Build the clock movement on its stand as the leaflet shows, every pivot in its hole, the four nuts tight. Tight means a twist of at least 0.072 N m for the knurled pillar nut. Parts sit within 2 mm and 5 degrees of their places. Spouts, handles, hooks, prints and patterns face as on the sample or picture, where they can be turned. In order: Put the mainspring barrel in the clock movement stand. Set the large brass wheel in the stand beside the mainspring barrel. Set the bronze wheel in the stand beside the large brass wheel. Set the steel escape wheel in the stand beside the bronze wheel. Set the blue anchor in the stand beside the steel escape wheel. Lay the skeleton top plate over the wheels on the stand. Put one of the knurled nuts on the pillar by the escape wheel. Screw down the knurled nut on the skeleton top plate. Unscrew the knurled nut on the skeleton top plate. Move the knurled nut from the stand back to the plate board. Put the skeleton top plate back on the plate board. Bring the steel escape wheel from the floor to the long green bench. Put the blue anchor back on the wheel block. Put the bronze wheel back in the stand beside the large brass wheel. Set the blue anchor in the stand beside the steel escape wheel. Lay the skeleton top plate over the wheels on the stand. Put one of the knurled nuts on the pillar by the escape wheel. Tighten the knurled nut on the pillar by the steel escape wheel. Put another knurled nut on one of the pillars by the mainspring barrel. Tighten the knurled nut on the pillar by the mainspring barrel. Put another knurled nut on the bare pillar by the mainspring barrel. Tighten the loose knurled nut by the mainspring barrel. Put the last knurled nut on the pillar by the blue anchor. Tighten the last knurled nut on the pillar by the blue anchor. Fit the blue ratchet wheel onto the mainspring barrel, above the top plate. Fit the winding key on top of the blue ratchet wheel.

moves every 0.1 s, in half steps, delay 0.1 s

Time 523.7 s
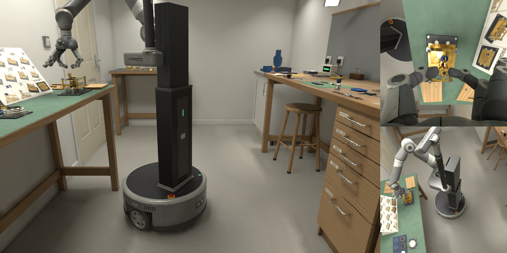C517 R327517619496600500400496499018t500478658i530624657m500520660r470624657e395388663

R542436506
R537444506
R527460505
R515476504
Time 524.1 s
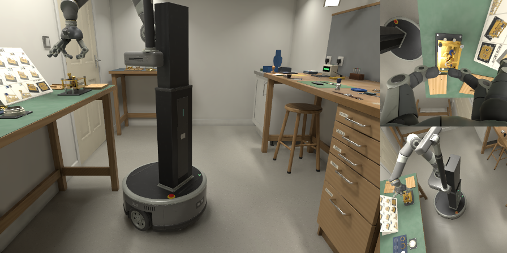C517 R335505620496600500400496499018t500478658i530625657m500520660r470624657e409381661

R507490502
hold
hold
hold
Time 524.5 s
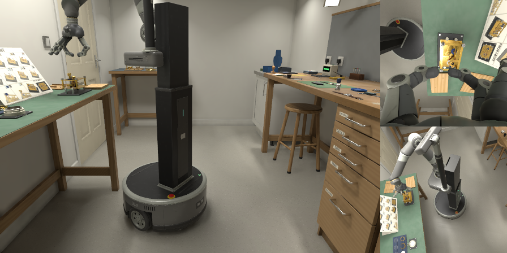C517 R336504621496600500400496499018t500478658i530625656m500520660r470624657e410380660

hold
hold
hold
hold
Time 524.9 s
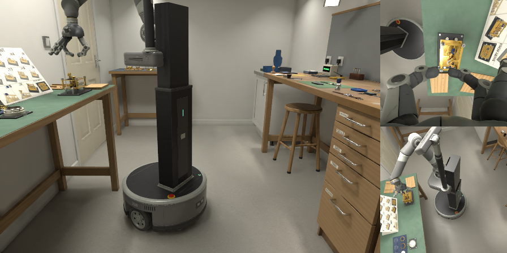C517 R336504621496600500400496499018t500478658i530625656m500520660r470624657e410380660

hold
hold
hold
hold
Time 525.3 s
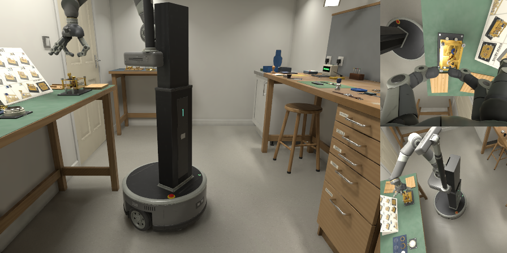C517 R336504621496600500400496499018t500478658i530625656m500520660r470624657e410380660

done
